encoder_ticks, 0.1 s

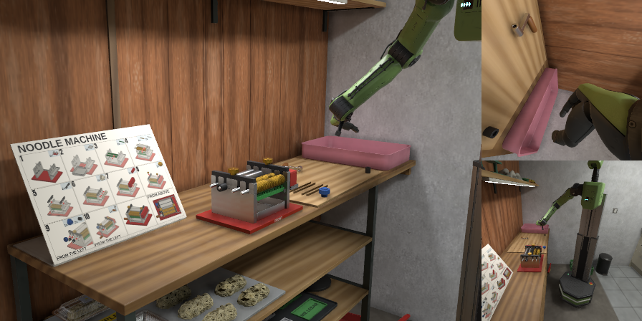R joints -34 52 81 -96 65, 43 -638 187, -86 -22 -47, 23 -97 4, 18, tips 15 24 124, 15 70 125, 7 44 74, -10 40 66. Torso joints 927. Base. Camera 1053 940 469, -32 -92 -22, -94 33 0
1658,2639,2972,958,2791,18,15,24,124,15,70,125,7,44,74,-10,40,66,927,0,0,2048

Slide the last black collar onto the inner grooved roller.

1643,2596,2927,978,2890,18,15,24,124,15,70,125,7,44,74,-10,40,66,927,0,0,2048
